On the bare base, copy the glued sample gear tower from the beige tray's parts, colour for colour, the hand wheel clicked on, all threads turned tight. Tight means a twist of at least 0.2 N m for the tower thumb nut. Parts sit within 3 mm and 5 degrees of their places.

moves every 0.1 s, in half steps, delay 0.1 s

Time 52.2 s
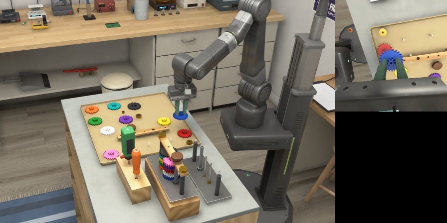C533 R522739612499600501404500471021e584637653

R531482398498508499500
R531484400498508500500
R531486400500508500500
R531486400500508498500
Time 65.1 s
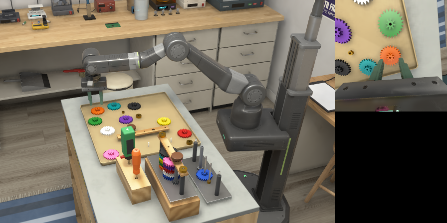C533 R426758658503600501401504489036e508685655

R498512499499514502500
R498518499499516502500
R498524500500514502500
R498530499
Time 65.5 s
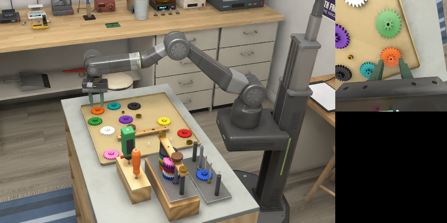C533 R426761658502600500400502498036e509684656

R496530499
R494520499
hold
hold
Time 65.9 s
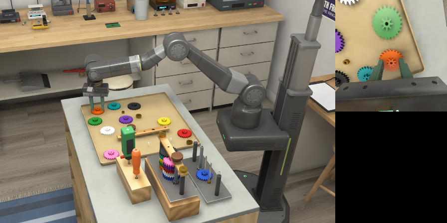C533 R427766658502600500400502500036e509684655

R494502499500500500464
hold
hold
hold
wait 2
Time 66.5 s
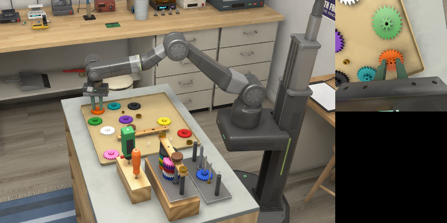C533 R427766658502600500400502500022e509684655

R496500499
R496484499
R499468494
R515458476
R537456456500498500500
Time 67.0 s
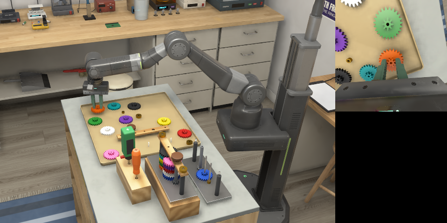C533 R427762657501600500400501500022e510683655

R552456442500496500500
R560462434
R564470431500496498500
R566472431
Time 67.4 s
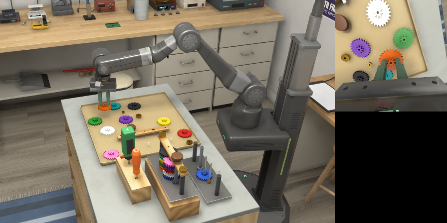C533 R439752645501600500400501498022e520670651

R566474431500496498500
R568476430
R567478428500496500500
R567478428500496500500
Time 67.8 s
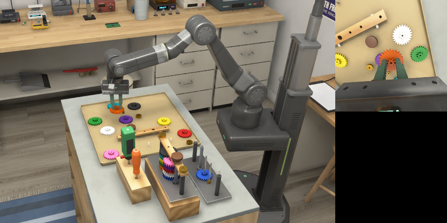C533 R455746630501600500400501495022e533660645

R568478430500496498500
R568480430500496498500
R567482428
R567484428500496498500
